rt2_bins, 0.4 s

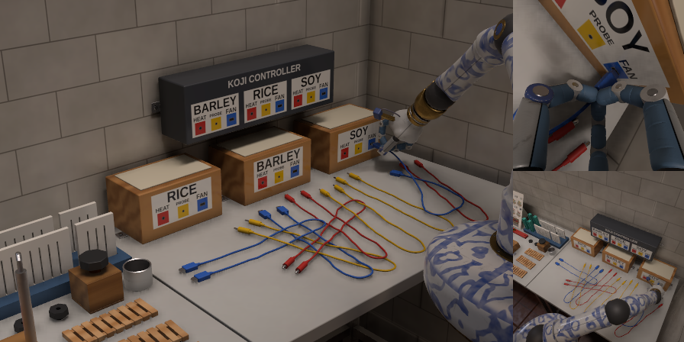R 689 -338 846, 68 -3 -73, 28 -92 29, 0, tips 0 -9 133, 5 3 130, -8 5 133. Base. Camera -500 1107 1548, 70 -60 -38, -65 -76 -1

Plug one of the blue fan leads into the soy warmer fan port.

0 127 128 127 128 128 128 255 128 128 128 128 128 128 128 128 128 128 128 128
